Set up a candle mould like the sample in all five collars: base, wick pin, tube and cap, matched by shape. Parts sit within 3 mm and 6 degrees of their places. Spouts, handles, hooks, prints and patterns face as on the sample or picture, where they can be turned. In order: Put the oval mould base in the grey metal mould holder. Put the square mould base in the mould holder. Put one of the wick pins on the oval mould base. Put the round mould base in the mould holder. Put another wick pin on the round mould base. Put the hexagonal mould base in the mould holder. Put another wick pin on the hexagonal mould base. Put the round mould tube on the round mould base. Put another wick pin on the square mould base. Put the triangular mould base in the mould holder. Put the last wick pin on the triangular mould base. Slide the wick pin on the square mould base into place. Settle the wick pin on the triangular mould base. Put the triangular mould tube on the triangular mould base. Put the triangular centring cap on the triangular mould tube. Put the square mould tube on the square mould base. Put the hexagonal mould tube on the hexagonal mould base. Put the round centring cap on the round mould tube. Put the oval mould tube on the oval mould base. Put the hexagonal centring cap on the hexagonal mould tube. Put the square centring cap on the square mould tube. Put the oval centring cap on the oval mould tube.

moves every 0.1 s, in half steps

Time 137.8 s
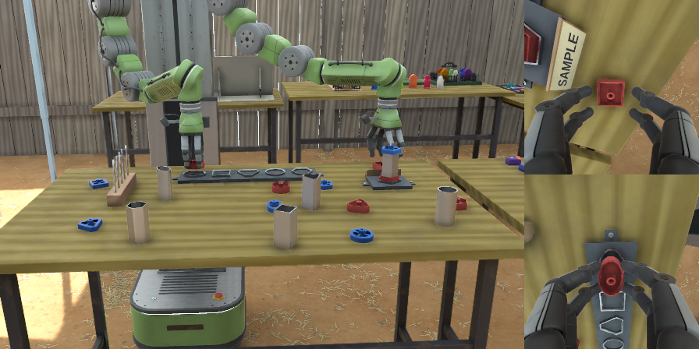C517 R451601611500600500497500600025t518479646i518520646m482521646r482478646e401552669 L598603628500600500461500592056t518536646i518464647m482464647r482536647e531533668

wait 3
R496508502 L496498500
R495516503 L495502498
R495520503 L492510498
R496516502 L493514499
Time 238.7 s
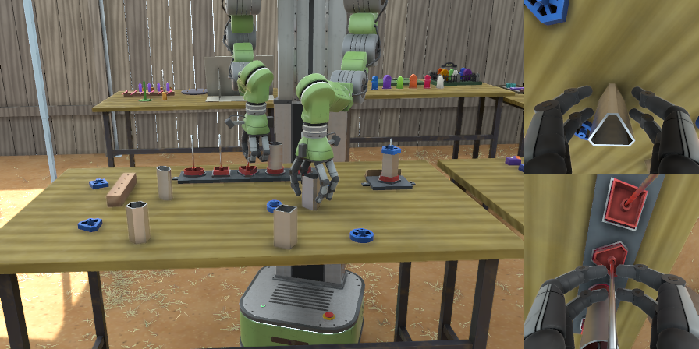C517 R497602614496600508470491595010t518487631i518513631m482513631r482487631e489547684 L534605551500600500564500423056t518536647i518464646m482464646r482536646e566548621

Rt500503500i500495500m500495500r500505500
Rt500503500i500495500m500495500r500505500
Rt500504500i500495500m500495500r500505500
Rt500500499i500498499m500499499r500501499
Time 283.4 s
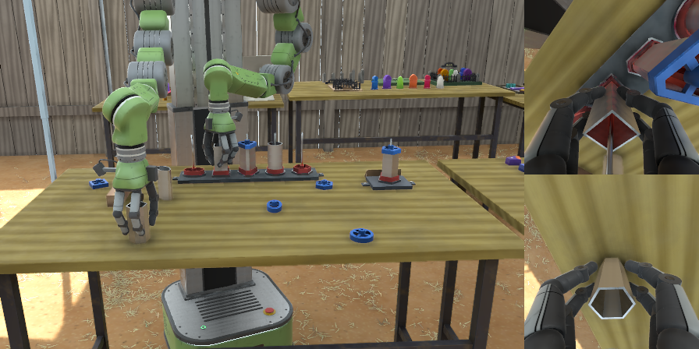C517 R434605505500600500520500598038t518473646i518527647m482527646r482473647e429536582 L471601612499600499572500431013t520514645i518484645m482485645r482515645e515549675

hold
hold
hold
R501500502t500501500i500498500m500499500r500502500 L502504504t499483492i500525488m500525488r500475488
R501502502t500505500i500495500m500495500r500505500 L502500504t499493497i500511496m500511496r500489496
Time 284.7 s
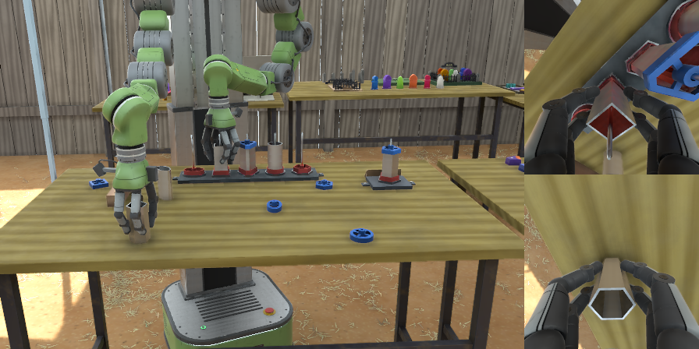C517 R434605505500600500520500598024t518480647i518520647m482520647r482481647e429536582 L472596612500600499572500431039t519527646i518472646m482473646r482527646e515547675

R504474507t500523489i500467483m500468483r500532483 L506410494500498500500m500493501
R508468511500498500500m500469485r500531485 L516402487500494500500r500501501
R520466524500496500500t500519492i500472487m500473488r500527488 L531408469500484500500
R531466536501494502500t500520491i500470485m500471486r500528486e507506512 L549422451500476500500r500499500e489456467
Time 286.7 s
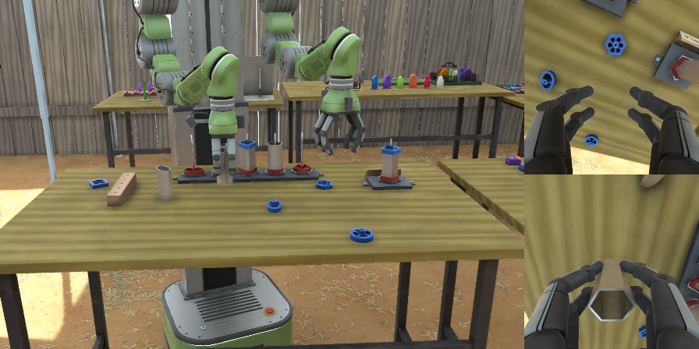C517 R478589554500600499493501600020t519482646i518519646m482518645r482483646e440547619 L552579566500600501594500534051t519533646i518466646m482466647r482534647e531532637

R555490564502490499500 L619516497498462496500
R555490564502490499500 L617516502498462496500e554500478
R555490564500492500500 L617518510498460496500
R554492562500492500500e510482519 L612524514499460498500e532504492
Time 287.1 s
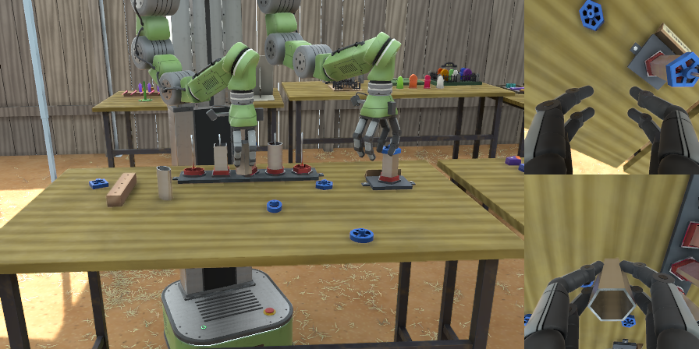C517 R492587568500600499485501599020t519482646i518519646m482518645r482483646e442547624 L579583565500600500579500561051t519533646i518466646m482466647r482534647e542531633

R550496559502490499500 L607536517499462498500e557498487
R546504555502492499500 L599550519499466498500e553496489
R535512544502494499500 L583560519499472498500
R527512533502494499500i501468484m501470485r501530485 L562558514498478496500
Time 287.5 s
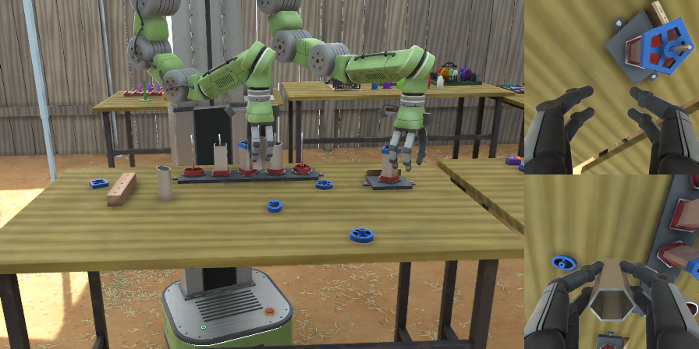C517 R501587578499600499480501598020t519482646i518519646m482518645r482483646e444546627 L598591568499600500563500577051t519533646i518466646m482466647r482534647e554529630

R517514523i501468484m501470486r501530485 L539550509498486496500
R508512514 L519538506498492496500
R501506506 L506522503
L499510503
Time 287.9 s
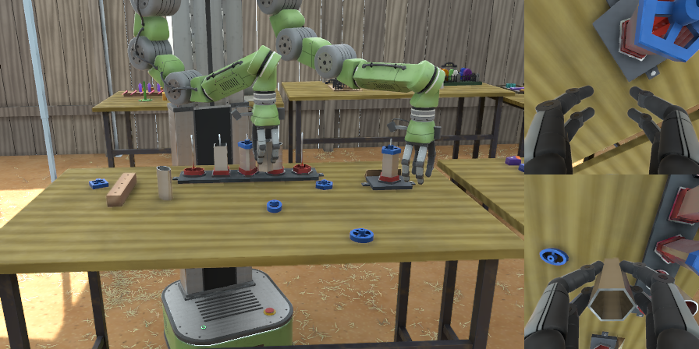C517 R504590582500600500478500598020t519482646i518519646m482518646r482483646e445548628 L606601570500600500556500583051t519533646i518466646m482466647r482534647e557531630

hold
Ri501468484m501470485r501530485
R498500501i501468484m501470485r501530485
Ri501468484m501471485r501530485
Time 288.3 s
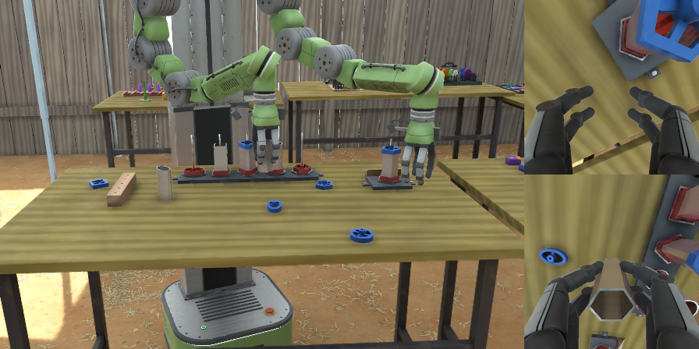C517 R504590582500600500478500598020t519482646i518519646m482518646r482483646e445548627 L606601570501600500556500583051t519533646i518466646m482466647r482534647e557531630

Ri501468484m501471485r501530485
Ri501468484m501471486r501530485
R496498500t499521490i501468484m501471486r501530485
R493498499i502468484m502471486r502530485 L494496501
Ri502468484m502470486r502530485
Ri502468484m502470486r502530486
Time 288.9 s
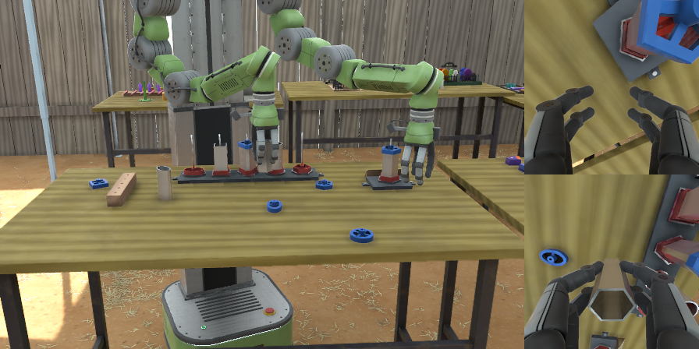C517 R504590582500600500478500598020t519482646i518518646m482518646r482483646e445548628 L606601570501600500556500583051t519533646i518466646m482466647r482534647e556531630

Ri502468484m502470486r502530486
Ri502468484m502470485r502530485
Ri502468484m502470485r502530485 B500501498
Ri502468484m502470485r502530485 B499506491
Ri502468484m502470485r502530485 B499513481
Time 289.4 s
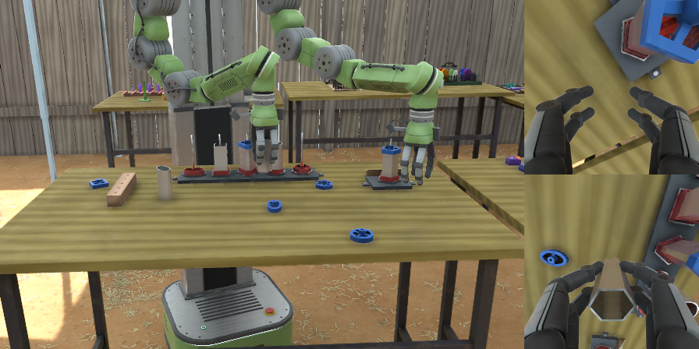C517 R504590582500600500479500598020t519482646i518519646m482518646r482483646e445548628 L606601569501600500556500583051t519533646i518466646m482466647r482534647e557531630

Ri502468484m502470485r502530485 B499522469
Ri502468484m502470485r502530485 B499529458
Ri502468484m502470485r502530485 B498536448
Ri502468484m502470485r502530485 B498541440
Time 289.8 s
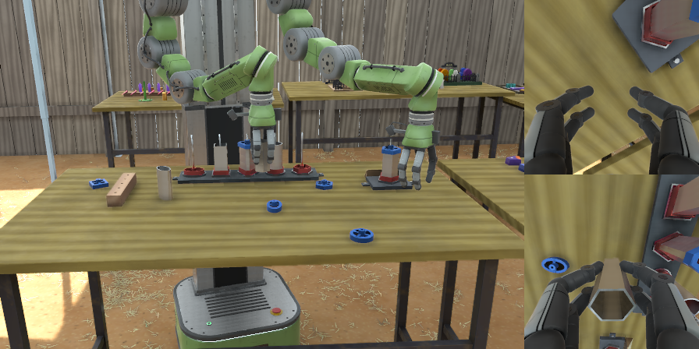C517 R502590582500600500488500599020t519482646i518519646m482518646r482483646e450548635 L602600560501600500564500577051t519533646i518466646m482466647r482534647e561531624

Ri502468484m502470485r502530485 B498547432
Ri502468484m502470485r502530485 B498551426
Ri502468484m502470485r502530485 B498554421
Ri502468484m502470485r502530485 B499555419
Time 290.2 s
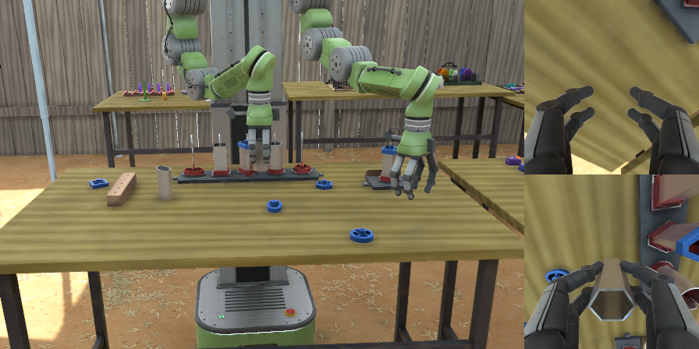C517 R501590584500600500511500599020t519482646i518519646m482518646r482483646e460548646 L594601540501600499580500561051t519533646i518466646m482466647r482534647e566531613

Ri502468484m502470485r502530485 B499557416
Ri502468484m502470485r502530485 B499558416
Ri502468484m502470485r502530485 B499556418
Ri502468484m502470485r502530485 B499554421
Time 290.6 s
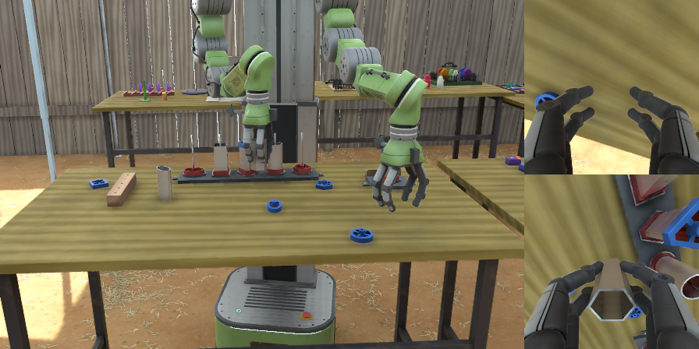C517 R500590586500600500534500594020t519482646i518519646m482518646r482483646e474548656 L579601521501600499592500540051t519533646i518466646m482466647r482534647e570531598

Ri502468484m502470485r502530485 B499551425
Ri502468484m502470485r502530485 B498546432
Ri502468484m502470486r502530486 B498541439
Ri502468484m502470486r502530486 B498535448
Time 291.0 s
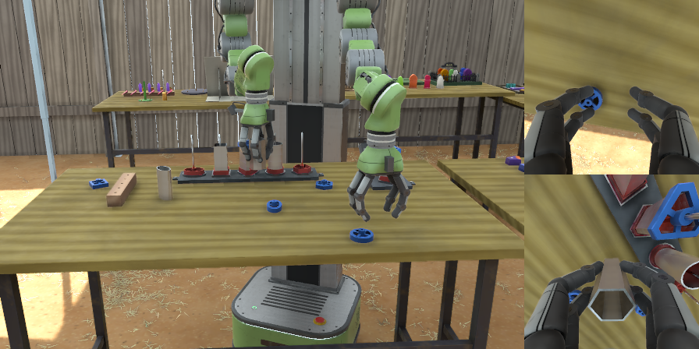C517 R499590588500600500552500585020t519482646i518519646m482518646r482483646e488548662 L564601508500600499598500521051t519533646i518466646m482466647r482534647e570531586

Ri502468484m502470485r502530485 B499529458
Ri502468484m502470485r502530485 B499522469
Ri502468484m502470485r502530485 B499514479
Ri502468484m502470485r502530485
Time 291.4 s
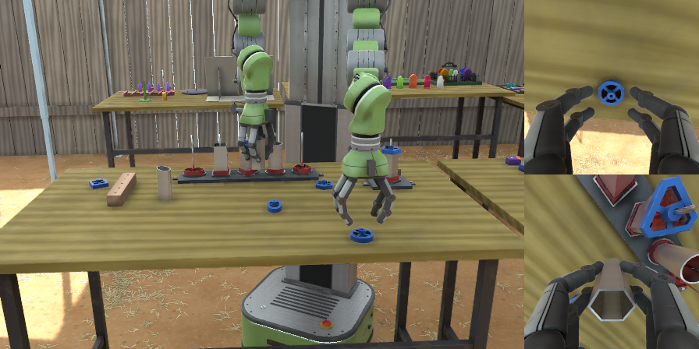C517 R499590588500600500560500580020t519482646i518519646m482518646r482483646e495548663 L555601503500600499599500511051t519533646i518466646m482466647r482534647e569531580

Ri502468484m502470485r502530485
Ri502468484m502470485r502530485
Ri502468484m502470485r502530485 L498496505500500500500
Ri502468484m502470485r502530485
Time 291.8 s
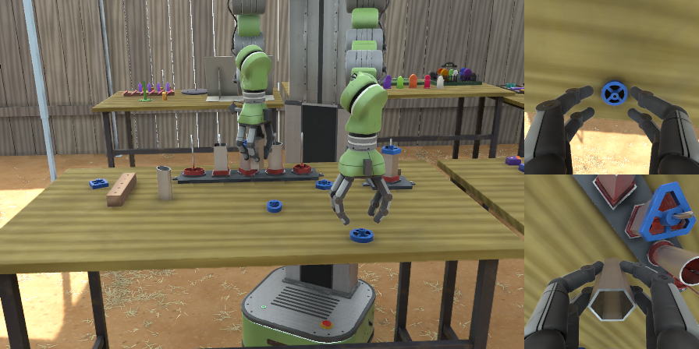C517 R498590589500600500560500580020t519482646i518519646m482518646r482483646e495548663 L554600504500600499599500511051t519533646i518466646m482466647r482534647e569531580

Ri502468484m502470485r502530485 L503500501
Ri502468484m502470486r502530486
Ri502468484m502470486r502530486
Ri502468484m502470485r502530485
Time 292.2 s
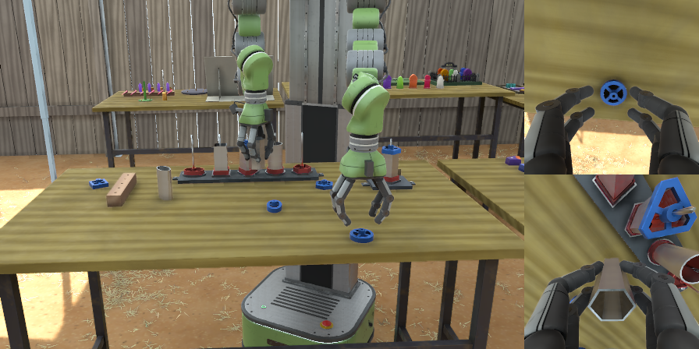C517 R498590589500600500560500580020t519482646i518519646m482518646r482483646e495548663 L555601503500600499599500511051t519533646i518466646m482466647r482534647e569531580

Ri502468484m502470486r502530485
Rt499521491i502468484m502470486r502530485
R501494502i502468484m502470486r502530485
R504488503i502468484m503470485r503530485 L501502502
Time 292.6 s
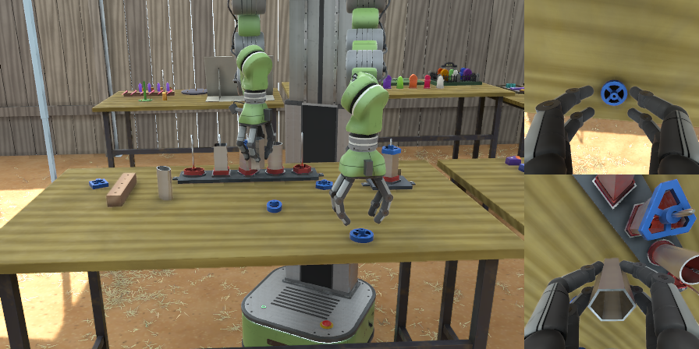C517 R498590589500600500560500580020t518482646i518518646m482518646r482483646e495548663 L555601503500600499599500511051t519533646i518466646m482466647r482534647e569531580

R512476505500498500500i503468484m503470485r503530485 L503506501
R526462511i503468484m503470485r503530485 L505510502
R542448518500496500500i503468484m503470485r503530485 L507508501
R556440529500494500500i503468484m503470485r503530485 L505508502
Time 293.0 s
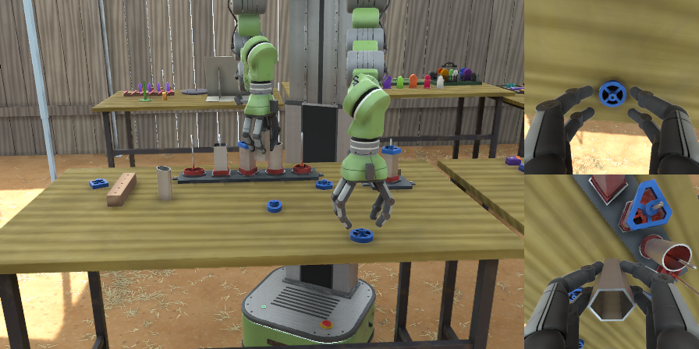C517 R503583590500600500559500581020t518482646i518518646m482518646r482483646e496544664 L556603503500600500599500511051t519533646i518466646m482466647r482534647e569531579

R565436540500492500500i503468484m503470485r503530485 L503504501
R567438552500490500500i503468484m503470485r503530485
R567444561499490498500i503468484m503470485r503530485 L499498503
R568458568502490499500i503468484m503470485r503530485
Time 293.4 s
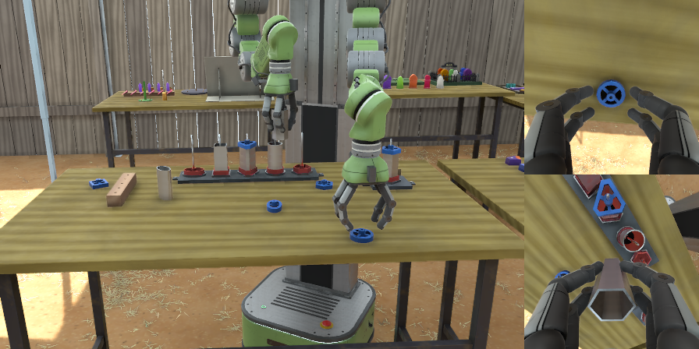C517 R517571599500600499554501584020t518482646i518518646m482518646r482483646e498536670 L556604503500600499599500511051t519533646i518466646m482466647r482534647e569531579

R567476569502490499500i503468484m503470485r503530485e500466543 Le499502498
R562498564502492499500i503468484m503470485r503530485
R551520552502494499500i503468484m503470485r503530485
R531540533502496499500i503468484m503470485r503530485
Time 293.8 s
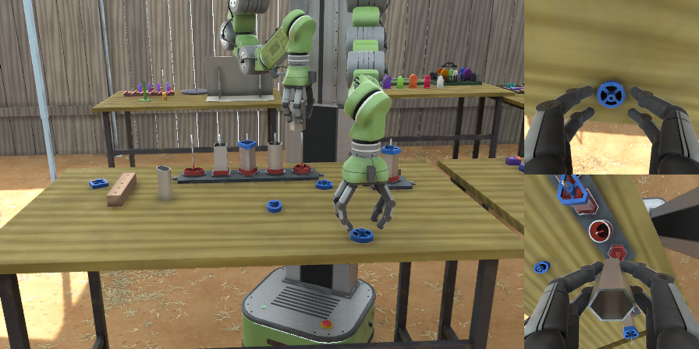C517 R530569612500600499549501587020t518482646i518518646m482518646r482483646e499534677 L556604503500600499599500511051t519533646i518466646m482466647r482534647e569532579

R517554518t499521490i503468484m503470485r503530485
R507562508i503468484m503470485r503530485e494538510
R500558504499498498500t499519491i503471486m503473487r503527487e494524510 L499498503
R498544505t499521490i503469484m503470485r503530485
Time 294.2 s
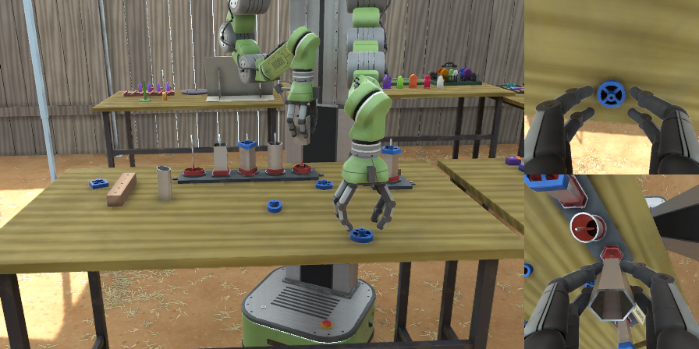C517 R532581614500600500548500588020t518482646i518518646m482518646r482483646e498541679 L556604503500600499599500511051t519533646i518466646m482466647r482534647e569532579

R500528504i503469484m503470485r503530485
R499514503t499519491i503471486m503473487r503527487
Rt499514494i503477490m503479491r503521491
Ri503477490m503479491r503521491
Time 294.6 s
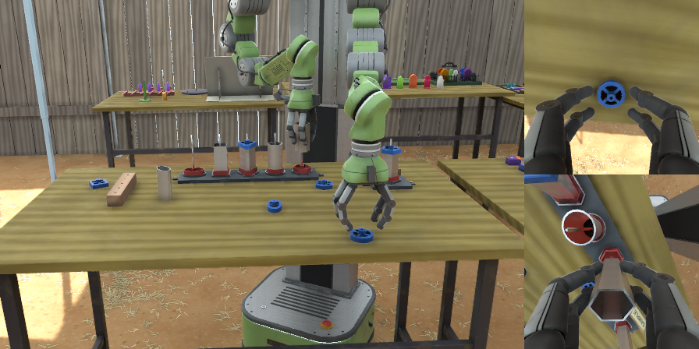C517 R532585614500600500547500588021t518482646i518518646m482518646r482482646e498543680 L556604503500600499599500511051t519533646i518466646m482466647r482534647e569532579

Rt500515494i503477490m503479491r503521491
Ri503477490m503479491r503521491
Ri503477490m503479491r503521491
Ri503477490m503479491r503521491
Ri503477490m503479491r503521491
Ri503477490m503479491r503521491
Ri503477490m503479491r503521491
Ri503477490m503479491r503521491
Ri503477490m503479491r503521491
Ri503477490m503479491r503521491
R499506503i503477490m503479491r503521491 L499500503
R501520502i503477490m503479491r503521491 L499504503500498500500
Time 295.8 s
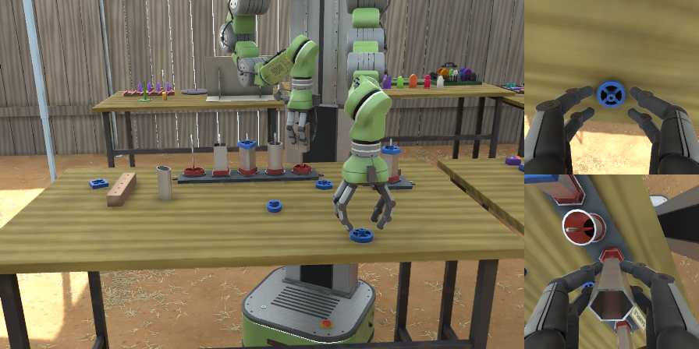C517 R532586614500600500547500588021t518482646i518519646m482518646r482482646e497543680 L556604503500600499599500511051t519533646i518466646m482466647r482534647e569532579

R501534502501500502500i503477490m503479491r503521491 L499508503
R501542502t499515494i503477490m503479491r503521491 L498510501
R500544504i503477490m503479491r503521491 L498512501
R499536503t499516493i503476489m503477490r503523490 L499512503
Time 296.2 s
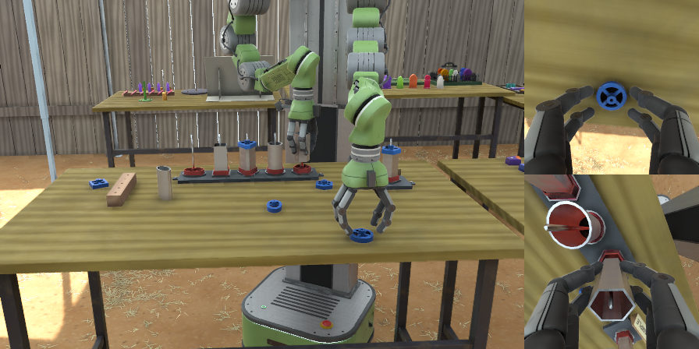C517 R532594614499600501547500588021t518482646i518518646m482518646r482482646e497547680 L556607502500600500599500512051t519533646i518466646m482466647r482534647e569532578

R499526503t499515494i503477490m503479491r503521491 L500512504
R499516503i503477490m503479491r503521491 L498510505
R499514503i503477490m503479491r503521491 L499508503
R499518503i503477490m503479491r503521491 L499508503
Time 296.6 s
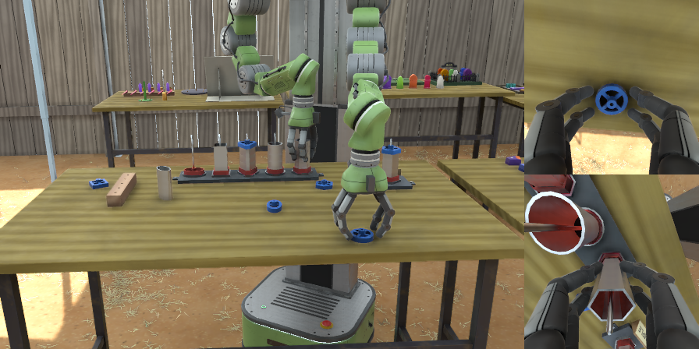C517 R532598614499600500547500588021t518482646i518518646m482518646r482482646e497549681 L556609503500600500599500512051t519533646i518466646m482466647r482534647e569533578

R499522503i503477490m503479491r503521491 L499506503
R499532503t500517493i503474489m503476490r503524490 L499504503
R499534503t500520492i503472487m503473488r503527488
Rt501521490i500469485m500470485r500530485
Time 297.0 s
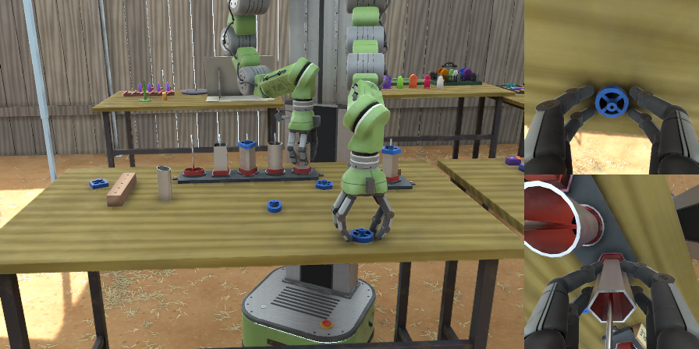C517 R533601613500600499547501588020t518482646i518519646m482518645r482483645e497550681 L556610503500600499599500512051t519533646i518466646m482466647r482534647e569533578

R498522505
R497514504t500521491
R497508504
hold
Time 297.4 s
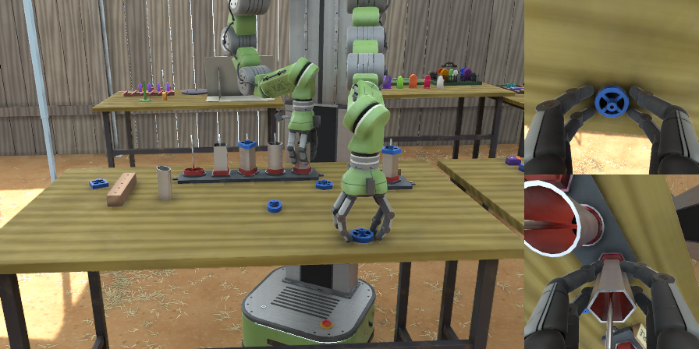C517 R533601613500600500547500588020t519483645i518518645m482518645r482483645e497550681 L556610503500600499599500512051t519533646i518466646m482466647r482534647e569533578

R498508505500500500500 L499498503
hold
hold
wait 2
R497504504t499517493i500475489m500476490r500525489 L501500502t500498500i500502500m500503500r500497500
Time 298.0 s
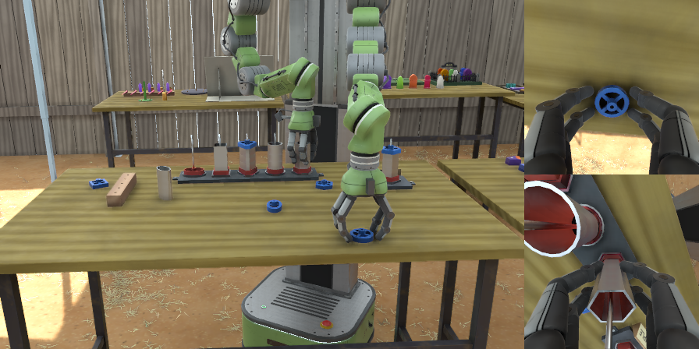C517 R533601613500600500547500588020t519482645i518518645m482518645r482483645e497551681 L556610503500600499599500512051t519533646i518466646m482466647r482533647e569533578

R497500504t500507498i500490497m500490497r500510497 Lt500495500i500505500m500506500r500495500
Rt500499500i500500501m500501500r500500501 Lr500495500
Rt500499500i500501500r500499500 Lt500495500i500505500m500506500r500495500
Rt500498500i500501500m500501500r500499500 Lt500495500i500505500m500506500r500495500
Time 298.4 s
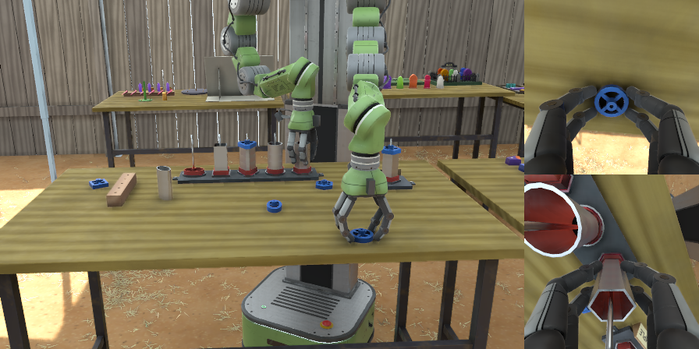C517 R533600614500600500547500588024t519480646i518521646m482520646r482481646e497550681 L556611502500600499599500512040t519527646i518471647m482470647r482528647e569533578

R500500504i500501499m500501499r500498499 Lt500495500i500505500m500506500r500495500
R499492503t500495500i500504500m500504500r500495500 Lt500495500i500505500m500506500r500495500
R499480503t500494500i500506500m500506500r500493500 Lt500499499i500502499m500503499r500498499
R499458503t499495500m500506501 L500490504t500491497i500514496m500515496r500486496
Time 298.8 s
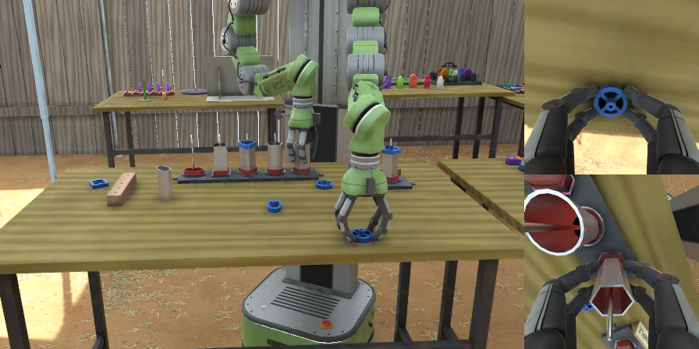C517 R532599614500600500547500588032t519476646i518524646m482523645r482476646e497550681 L556610502500600499599500512037t519525647i518472647m482472647r482526647e569533578

R499438503r500497500 L499478507t500482494i500527491m500527490r500474490
R496418500 L492460518500496500500t499477491i500534486m500534485r500467485
R490408499 L482450539500492500500i500532487m500532486
R472408490500504500500 L473446564500488500500
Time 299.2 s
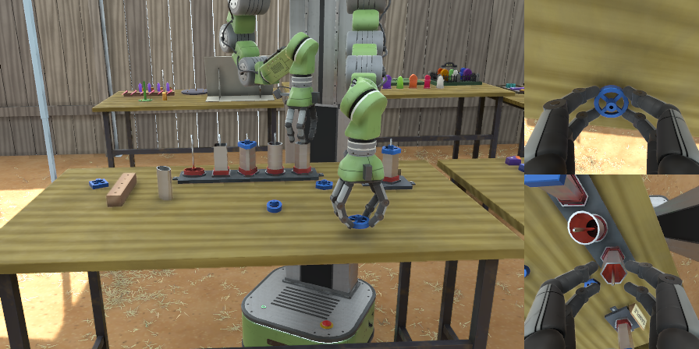C517 R531581613500600500547500588037t518474646i518527646m482527646r482473646e498543680 L554603507500600499599500515031t519523646i518475646m482475646r482523646e569534582

R451418481501506502500 L466450584500486500500r500469486
R428436473501508502500 L460454599503484501500
R413456465500510500500e493476483 L458458602503482501500
R404480461500512500500 L457464605502480499500
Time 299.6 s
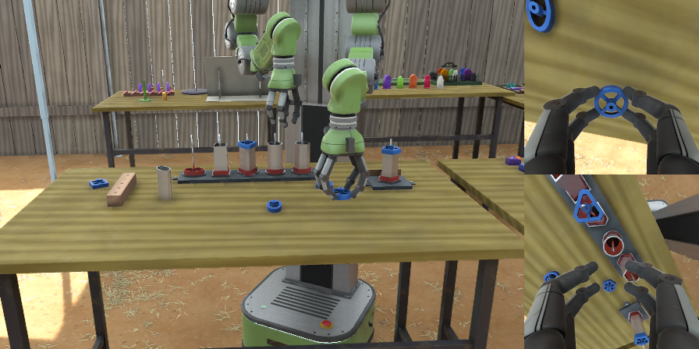C517 R516569607501600500553500585037t518474646i518527646m482527646r482473646e497533677 L546593527500600499596500527031t519523646i518475646m482475646r482523646e568538599

R401494456499512503500 L457466605502480499500
R400508458499512503500 L457468605503482501500
R399512457498512501500 L457464605503482501500
R402516458498512501500 L458464607503480501500
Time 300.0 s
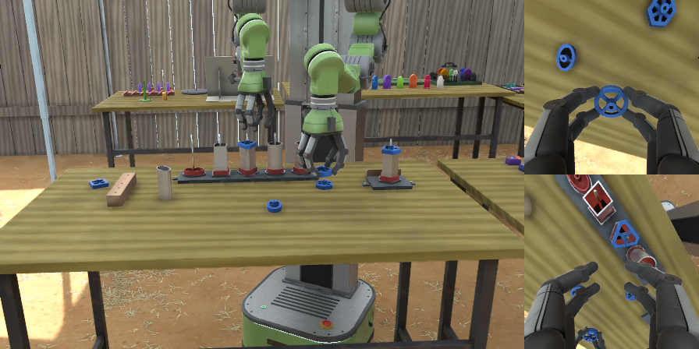C517 R495571598501600500560499580037t518474646i518527646m482527646r482473646e494533671 L538586548500600498592500540031t519523646i518475646m482475646r482523646e569537616

R401518456499512503500 L456464608503480501500e511490567
R402520458499512503500 L457466605503480501500e514496559
R399520457498514501500e486506474 L457466605503482501500e514502551
R401520456498514501500e468506454 L457466605503482501500e515500544
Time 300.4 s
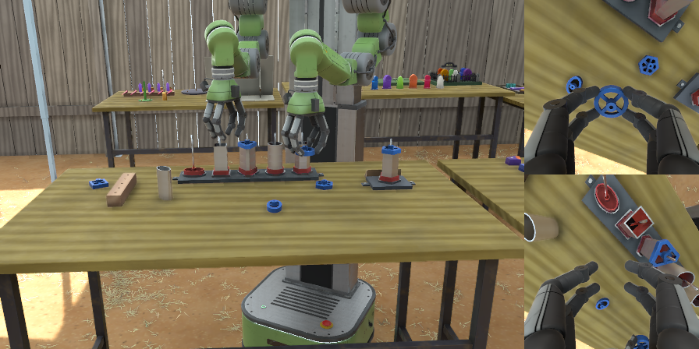C517 R477574590500600501566499575037t518474646i518527646m482527646r482473646e489534662 L530580567500600498587501550031t519523646i518475646m482475646r482523646e573536629

R401520456499512503500 L458466607503480501500
R401520456499512503500 L458468607504480500500
R401518456496512502500 L457466605504482500500
R404524457496512502500 L456472608503482501500
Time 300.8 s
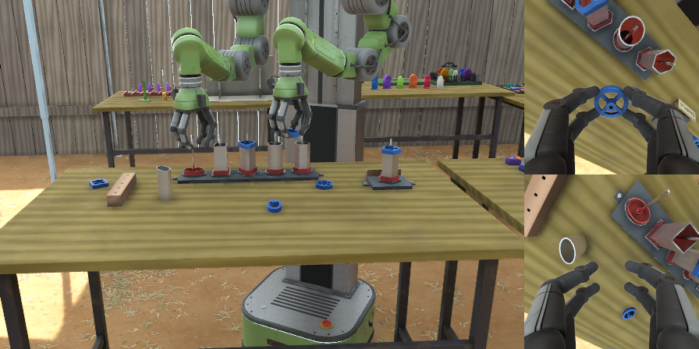C517 R454579580501600501573499568037t518474646i518527646m482527646r482473646e481535651 L521572591500600499578501562031t519523646i518475646m482475646r482523646e577534637

R406526457496512502500 L458480607503480501500
R419530464499510503500 L462490598502482499500
R435532469499508503500 L468498583502484499500
R459530479496506502500 L475504563503488501500
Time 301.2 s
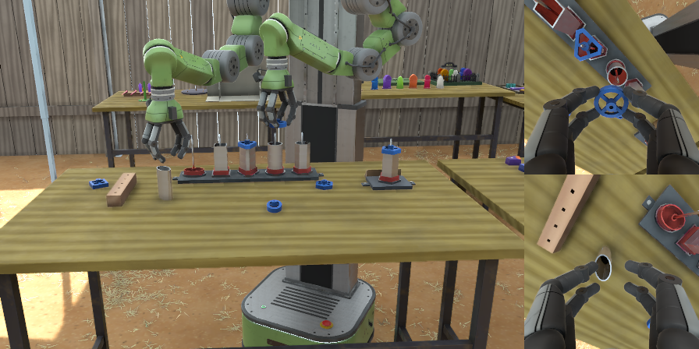C517 R438585573500600501578499563037t518474646i518527646m482527646r482473646e472534642 L513571609501600499570501571031t519523646i518475646m482475646r482523646e579534640

R477524487 L485508544
R493514495 L493506524503496501500
R499506498 L498502513
L500500504
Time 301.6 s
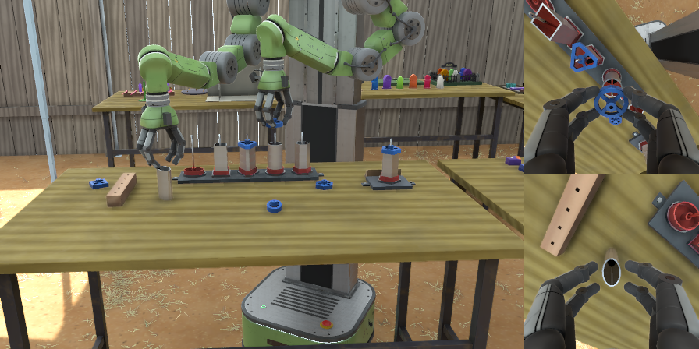C517 R436588572500600500578500562037t518474646i518527646m482527646r482474646e470535641 L512571613500600500568500573031t519523646i518475646m482475646r482523646e579534640

hold
hold
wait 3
R503498501 L503500501
L504502500
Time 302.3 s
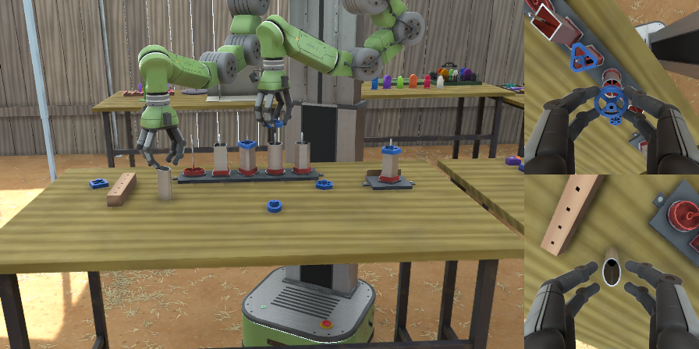C517 R436588572500600500578500562037t518474646i518527646m482527646r482474646e470535641 L512572613500600500568500573031t519523646i518475646m482475646r482523646e579534640

R503500501
hold
Li501531486m501531487r501469486
Li501531486m501531487r501469486
